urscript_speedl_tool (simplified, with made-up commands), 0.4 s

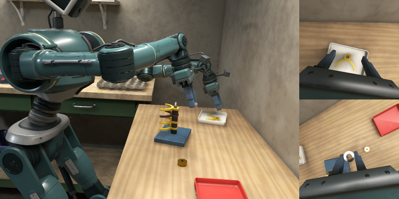R 159 249 889, 33 94 -10, -30 1 -95, 31. L 359 362 1259, 41 90 -13, -30 0 -95, 80. Base. Camera 441, 1 27 96, 100 -4 0

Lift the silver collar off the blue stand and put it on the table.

right: speedl(in_tool([-0.023, 0.060, 0.195, 0.00, 0.00, 0.00]), a=5)
right: rq_move(255)
left: speedl(in_tool([0.000, 0.000, 0.000, 0.00, 0.00, 0.00]), a=5)
left: rq_move(70)
set_base([0.000, 0.000, 0.000])
